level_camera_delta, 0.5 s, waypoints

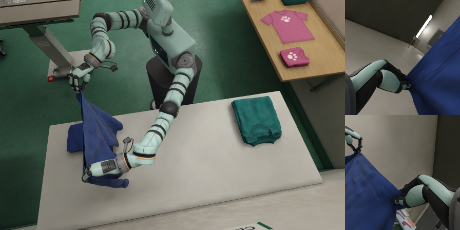R -381 560 333, -37 70 -61, -43 -71 -55, 0, tips 14 31 105, 19 42 105, 3 36 104. L -280 559 8, -74 57 -36, 53 82 22, 0, tips 16 -32 105, 19 -44 106, 4 -34 103. Base. Camera 1147, 0 93 37, 100 0 0

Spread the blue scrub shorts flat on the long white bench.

R500499500501501500500t505540473i494472482m502489492 L501500500500500500500t503462475i495530481m501509493 B500500500
